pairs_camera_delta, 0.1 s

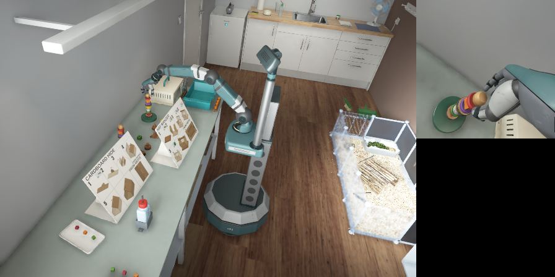R -442 -326 2171, -7 80 60, -95 -24 21, 28, tips 15 17 124, 15 76 125, 6 44 74. Base. Camera 2074, 8 -80 -60

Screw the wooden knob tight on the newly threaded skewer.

position x=+0 y=+0 z=+0 rotation rx=+0.0 ry=+0.1 rz=+0.1 grip=-12 thumb thumb_x=+0 thumb_y=+12 thumb_z=+0 index index_x=+0 index_y=-11 index_z=+0 middle middle_x=+0 middle_y=+0 middle_z=+0 | base forward=+0 left=+0 turn_left=+0.0
